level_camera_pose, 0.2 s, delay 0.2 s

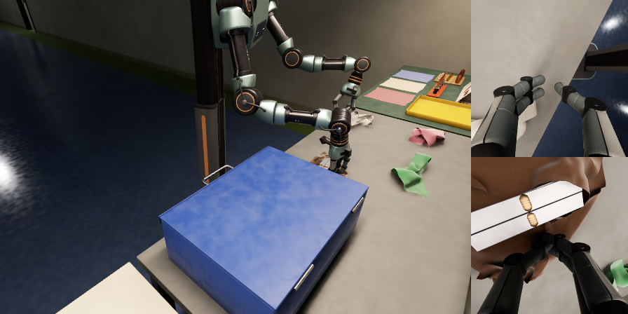R 399 612 874, 23 96 19, 75 -30 59, 0, tips 0 -4 146, 12 -3 145, -12 4 147. L 517 542 1261, -29 94 -18, -93 -23 27, 15, tips 0 16 146, 12 -15 147, -12 -16 147. Base. Camera 1458, 0 54 84, 100 0 0
R600653468523596519575470559000t500500500i500500500m500500500 L629635565471594482407477527015t500500500i500500500m500500500 B500500500

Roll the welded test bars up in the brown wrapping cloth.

R600652468524596516578471555000t500531478i500479486m500474484 L629635565471594481407476527015
